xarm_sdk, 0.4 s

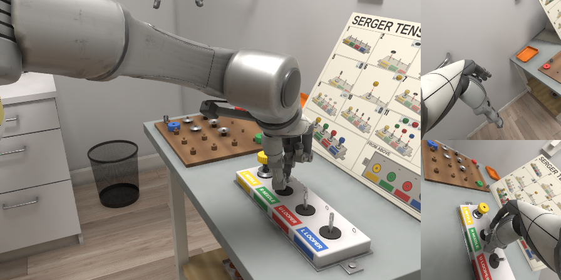R 635 -328 868, 8 -1 -100, 64 77 4, 8, tips 17 34 122, 19 68 124, 7 48 70, -11 45 62. L 584 338 1087, 0 0 -100, -100 0 0, 104, tips 9 10 133, 25 -112 135, 6 -113 135, -11 -113 131. Base. Camera 381 -900 1222, 20 89 -41, 97 -24 -4
right.set_servo_cartesian([634.5, -328.0, 867.7, 177.7, 3.9, 140.1])
right.set_gripper_position(66)
right.move_thumb(16.9, 33.8, 122.4)
right.move_index(18.5, 68.1, 123.7)
right.move_middle(7.3, 47.9, 69.8)
right.move_ring(-10.7, 45.4, 62.4)
left.set_servo_cartesian([583.8, 338.0, 1087.0, 179.8, -0.1, -90.0])
left.set_gripper_position(850)
left.move_thumb(8.8, 10.0, 133.1)
left.move_index(24.9, -112.4, 134.9)
left.move_middle(6.5, -112.6, 135.3)
left.move_ring(-11.3, -113.3, 131.3)
base.move(0.0, 0.0, 0.0)

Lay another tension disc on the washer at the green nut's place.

right.set_servo_cartesian([635.8, -328.4, 859.6, 177.7, 3.8, 140.1])
right.set_gripper_position(0)
right.move_thumb(15.9, 37.8, 121.3)
right.move_index(19.0, 64.0, 122.2)
right.move_middle(7.3, 48.0, 69.8)
right.move_ring(-10.6, 44.6, 63.0)
left.set_servo_cartesian([583.7, 338.1, 1087.1, 179.9, -0.1, -90.0])
base.move(0.1, -0.1, 0.0)
